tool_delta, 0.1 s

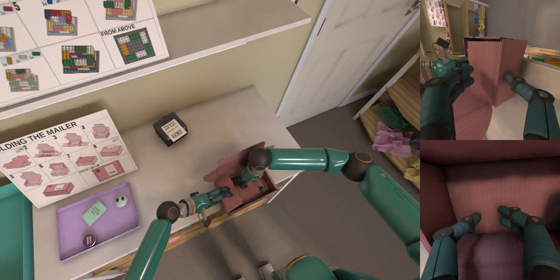R 157 871 288, 0 100 0, -91 0 -40, 30, tips 0 -24 145, 12 22 146, -12 25 146. L 40 812 209, 77 54 35, -49 84 -22, 55, tips 0 36 145, 12 -36 146, -12 -36 146. Base. Camera 891, -1 87 49, 100 1 0

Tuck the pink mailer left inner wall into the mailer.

R501499515500501500498t500501500i500498500m500501501 L498501501500500500504t500503501i500499500m500500500
